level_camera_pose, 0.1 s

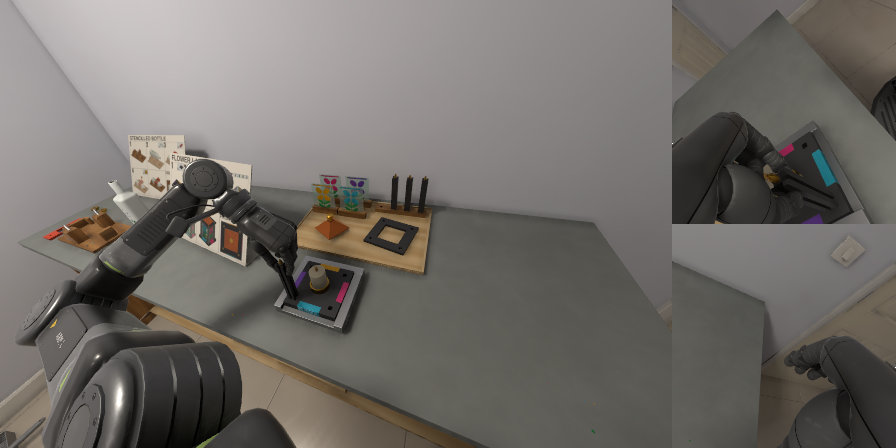R 328 89 66, 0 100 0, 69 0 72, 96, tips 15 -12 123, 21 106 124, 4 106 125, -13 107 122, -28 104 102. L -154 356 314, 1 100 -1, -93 2 36, 4, tips 15 -33 124, 16 -59 126, 6 -45 63, -10 -43 56, -22 -41 51. Base. Head 44 31. Camera 492, -7 62 78, 99 12 0
R582522267500600500569500572096t500500500i500500500m500500500r500500500l500500500 L461589328501600499407502536004t500500500i500500500m500500500r500500500l500500500 B500500500 E500500

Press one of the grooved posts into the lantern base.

L461591328501600499407502536000t502481493i503520492m500500501
